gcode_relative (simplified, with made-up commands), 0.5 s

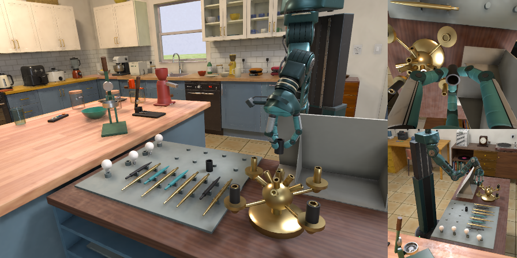R 497 228 190, 1 0 -100, -100 0 -1, 21, tips 0 -18 152, 17 10 152, -16 9 151. Base. Camera 1100 657 481, -54 -78 -31, -81 58 -6

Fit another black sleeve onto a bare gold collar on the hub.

G91 G1 X-27.2 Y95.5 Z8.3 A0.0 B0.3 C6.5 S6.5
M100 (thumb) 0.0 1.1 -1.1
M100 (index) -1.1 -1.1 -1.1
M100 (middle) 1.1 0.0 -1.1
